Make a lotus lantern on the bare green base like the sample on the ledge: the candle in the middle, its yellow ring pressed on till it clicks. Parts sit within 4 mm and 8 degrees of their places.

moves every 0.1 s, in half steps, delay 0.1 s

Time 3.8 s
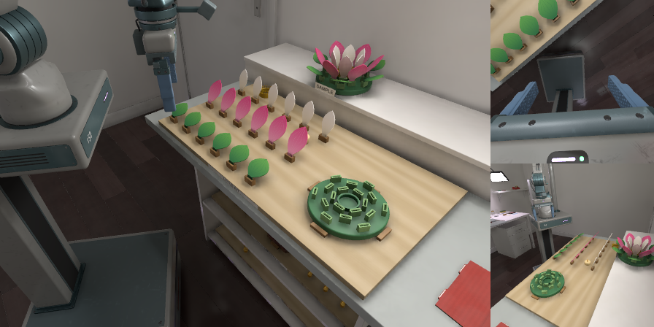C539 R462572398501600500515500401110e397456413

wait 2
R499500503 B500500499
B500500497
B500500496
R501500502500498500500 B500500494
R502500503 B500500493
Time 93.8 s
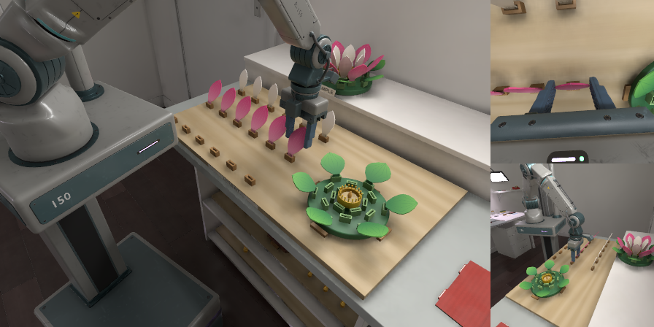C539 R531619425496600498564501423053e483499389

R500462500
R502442499502504499500
R505432497502508499500
R517420486502514499500
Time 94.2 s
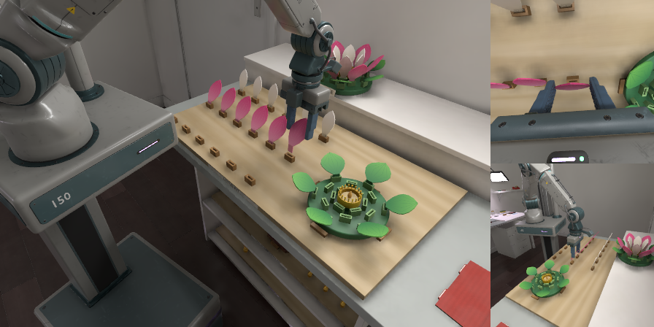C539 R531611425497600498563501422053e480495387

R530418473500520500500
R547440451500522500500
R560470435501520497500
R570492421501520497500
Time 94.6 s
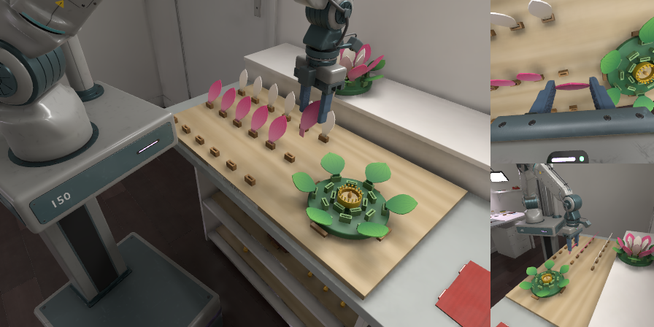C539 R538597418497600499552501415053e476489384

R572500417501522497500
R572504417501522497500
R574504419501522497500
R574504419501522497500
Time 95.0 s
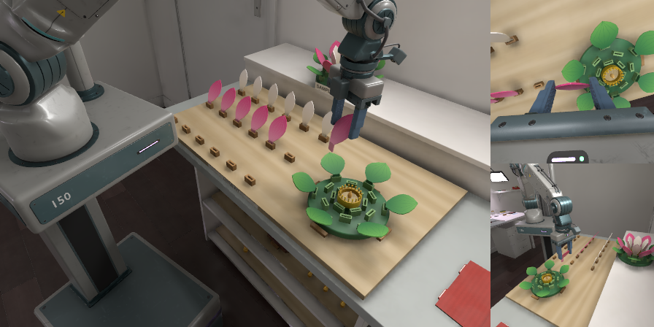C539 R555597399499600500536500407053e481497376

R574506419501522497500
R569516422499522498500
R561528432498520497500
R540540455498514497500
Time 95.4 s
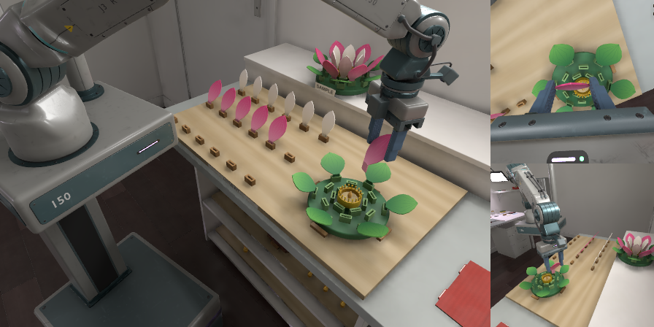C539 R569600383500600500522500402053e488509371

R521546477501510497500
R507538493
R503526498
R500512500
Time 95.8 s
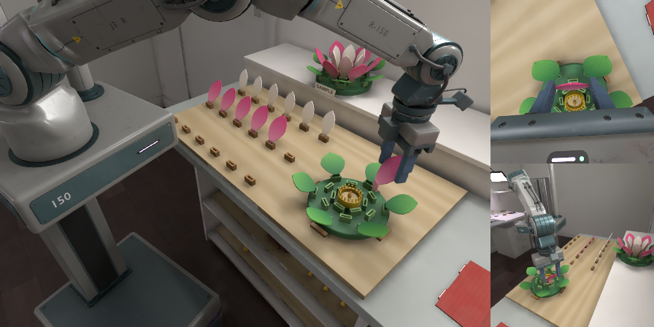C539 R572607380501600501517500401053e490515371

hold
hold
hold
R500504500501500497500e499500491
R500508500501500494500
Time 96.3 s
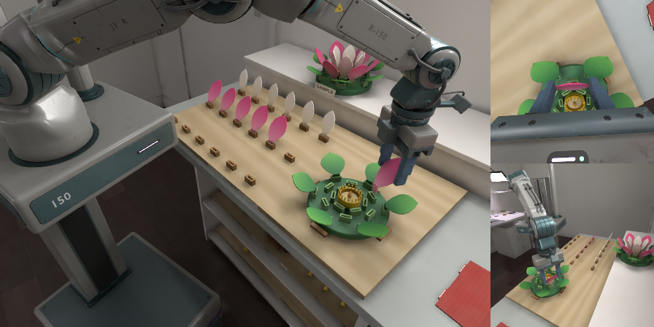C539 R572608380501600500517500401053e491516371

R500516500
R498520501
R498524501
R497524499
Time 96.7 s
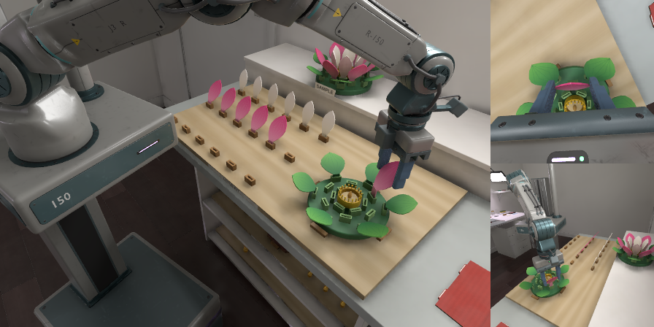C539 R572611380504600501517500401053e490516369

R500516500
R500506500
hold
hold
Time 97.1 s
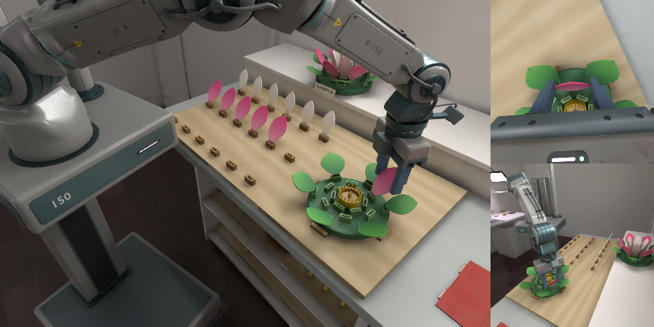C539 R572615380504600501517500401053e491518369

R500500500500500500509
hold
hold
hold
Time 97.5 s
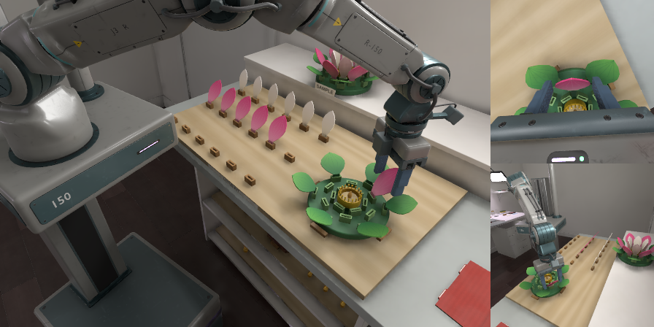C539 R572615380504600501517500401062e491518369

R500488500
R500472500
R499454498
R499448498
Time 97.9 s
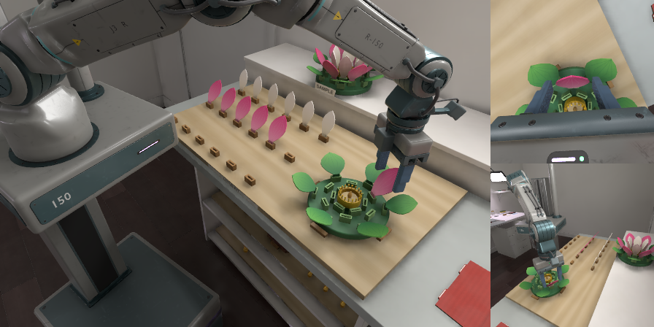C539 R572611380504600501517500402062e491516369

R491450508500498500500
R476458525499492503500
R455470548499486503500
R436484570499482503500
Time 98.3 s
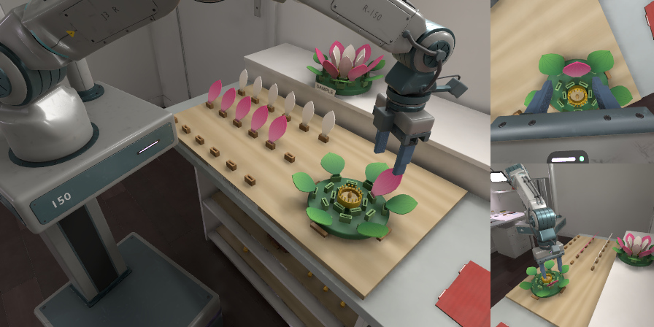C539 R567601385503600501522500403062e486506371

R426496584499480503500
R422504589499478506500
R422510589499478506500
R421510587498478504500
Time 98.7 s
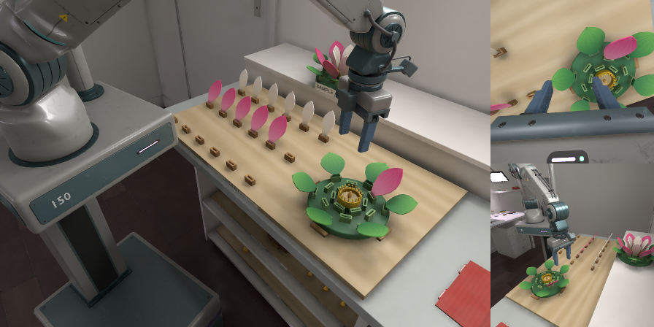C539 R554601401501600500535500406062e482498375

R421510587498478504500
R424510588498478504500e486478533
R424510588499478506500e487484535
R424510585498478504500
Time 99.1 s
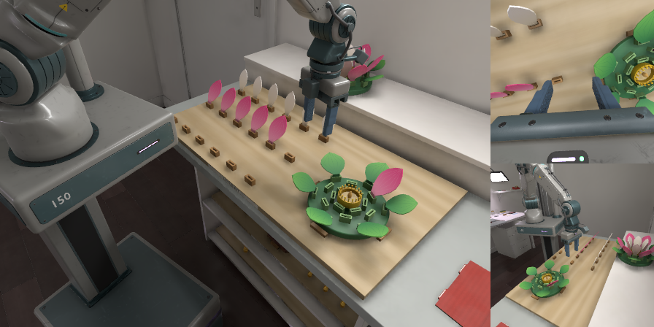C539 R536604421498600498551499414062e478491385

R424512585499478503500
R429514582499480503500
R443518563499484503500
R464522540498490501500
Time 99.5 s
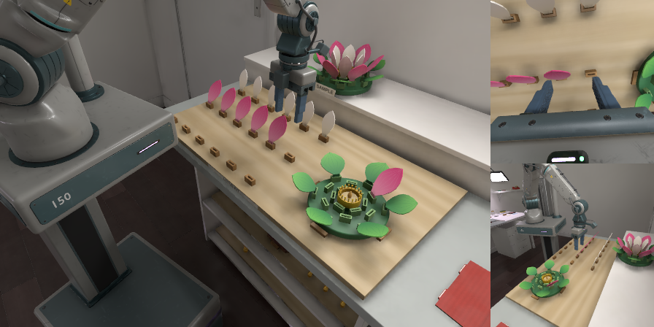C539 R522606436497600497562499421062e476489393

R481520519
R494512506
hold
hold
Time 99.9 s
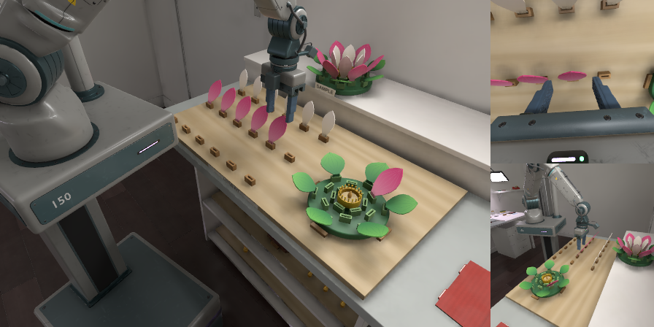C539 R519610440497600496564499423062e476490397

hold
R499514498503500501500
R496528498
R496538498503500501500
R497536499503500501500
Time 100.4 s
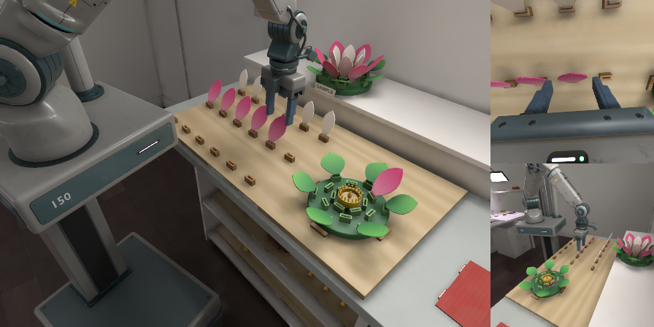C539 R519613439497600497564500423062e478492397

R497532499
R499522498
R499512498
hold
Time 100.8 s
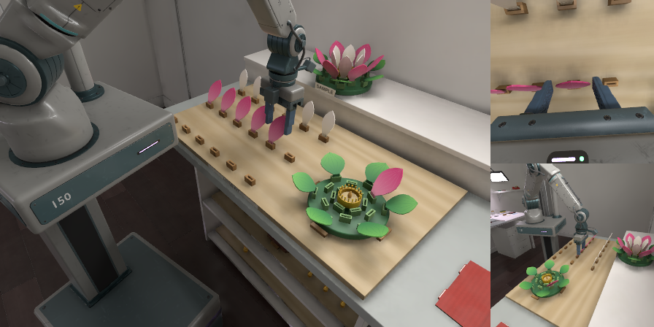C539 R518619439496600499564501423062e480495397

hold
R500498500500500500497
hold
R500500500500500500497
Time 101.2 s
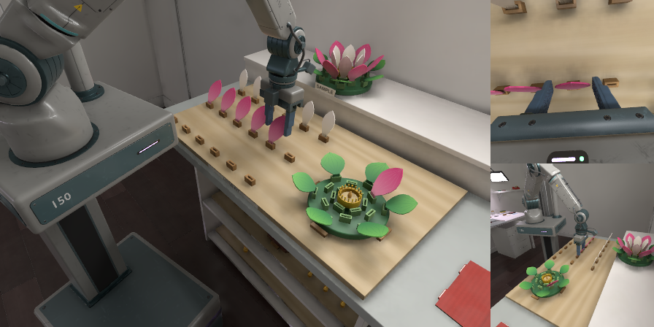C539 R518619439496600499564501423059e480495398

hold
R500500500500500500497
hold
R500498500500500500497
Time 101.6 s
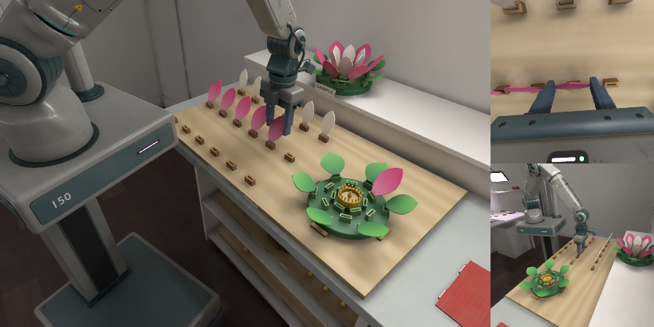C539 R518619439496600499564501423053e480495398

hold
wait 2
R500484500
R502464499
R502444499500496500500
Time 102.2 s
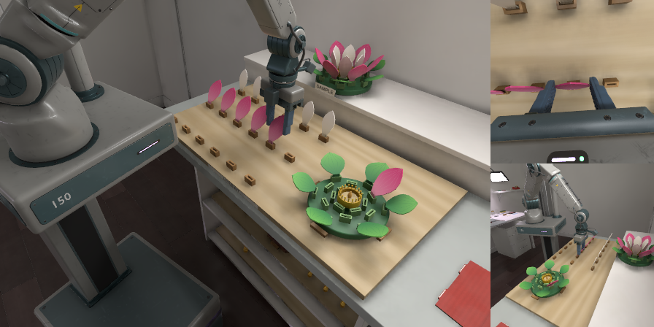C539 R518618439496600498564501423053e479495397

R505432497500490500500
R516422487502486499500
R530418473502482499500
R546440453502480499500
